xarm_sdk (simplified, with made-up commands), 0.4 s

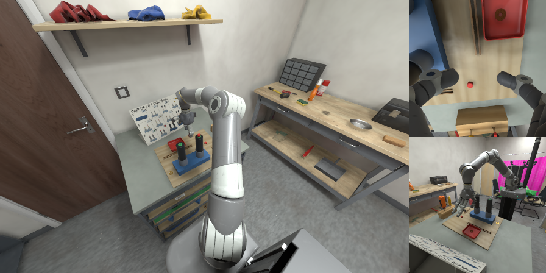R 674 -239 1018, 2 -1 -100, 98 -21 2, 55, tips 0 -40 163, 30 123 158, 0 39 166, -30 124 157. Camera 7 107 1658, 59 -44 -68, -60 -80 0
arm.set_servo_cartesian([673.7, -239.2, 1018.0, 178.6, 0.2, 77.6])
arm.set_gripper_position(308)
arm.move_thumb(0.0, -39.8, 163.3)
arm.move_index(30.3, 123.1, 158.5)
arm.move_middle(0.0, 38.7, 166.4)
arm.move_ring(-30.3, 124.2, 157.4)

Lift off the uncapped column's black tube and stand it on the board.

arm.set_servo_cartesian([630.4, -177.7, 1082.8, 179.5, -0.2, 77.6])
arm.set_gripper_position(314)
arm.move_thumb(0.0, -40.7, 164.2)
arm.move_index(30.3, 125.2, 156.5)
arm.move_middle(0.0, 39.0, 166.5)
arm.move_ring(-30.3, 123.9, 157.9)
